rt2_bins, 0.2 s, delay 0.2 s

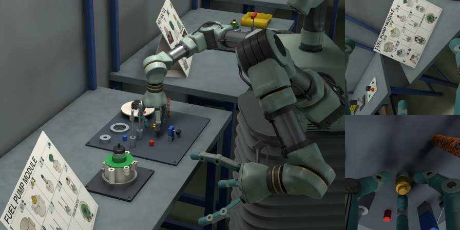R 457 -376 31, 0 0 -100, -94 33 0, 39, tips 0 -28 147, 24 14 147, -24 14 147. L 387 479 331, 82 -43 -37, -56 -72 -41, 142, tips 0 82 147, 71 -41 147, -71 -41 147. Base. Camera 575 1544 1062, -9 -89 -46, -100 9 2

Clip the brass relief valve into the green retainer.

0 128 128 128 128 128 128 202 128 132 128 124 125 128 131 126 128 128 128 128 128 128 128 0 128 128 128 128 128 128 128 128 128 128 128 128
